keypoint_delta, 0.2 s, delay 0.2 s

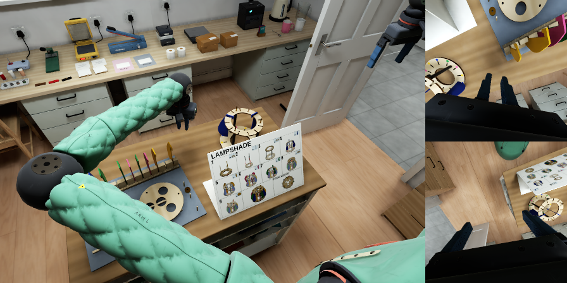R 599 435 746, 0 100 0, -95 0 -31, 110. L -99 739 712, 0 100 1, -98 0 19, 21. Base. Camera 970, 2 76 65, 100 -3 0

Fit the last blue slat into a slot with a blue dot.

R499500500500500500500500500 L393501447499499490500499507 B500500500
